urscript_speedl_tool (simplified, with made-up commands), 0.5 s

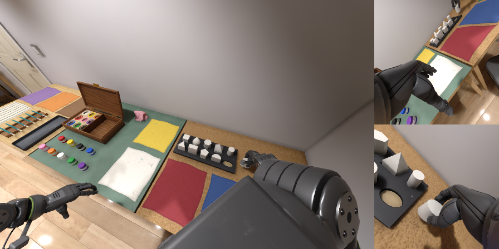R 334 644 328, 1 100 1, 29 -1 96, 26, tips 12 18 105, 20 58 105, 5 57 105, -9 36 47, -18 35 43. L -389 533 108, 0 100 0, -60 0 -80, 81, tips 13 10 103, 18 -89 104, 3 -90 105, -11 -90 102, -24 -88 86. Base. Camera 1495, 0 72 69, 100 0 0

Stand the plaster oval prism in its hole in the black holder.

right: speedl(in_tool([0.159, -0.006, 0.008, 0.00, -0.01, 0.11]), a=5)
right: rq_move(218)
right: set_thumb([0.000, 0.000, 0.000])
right: set_index([0.000, 0.000, 0.000])
right: set_middle([0.000, 0.000, 0.000])
right: set_ring([0.000, 0.000, 0.000])
right: set_little([0.000, 0.000, 0.000])
left: speedl(in_tool([0.000, 0.000, 0.000, 0.00, 0.00, 0.00]), a=5)
left: rq_move(0)
left: set_thumb([0.000, 0.000, 0.000])
left: set_index([0.000, 0.000, 0.000])
left: set_middle([0.000, 0.000, 0.000])
left: set_ring([0.000, 0.000, 0.000])
left: set_little([0.000, 0.000, 0.000])
set_base([0.000, 0.000, 0.000])
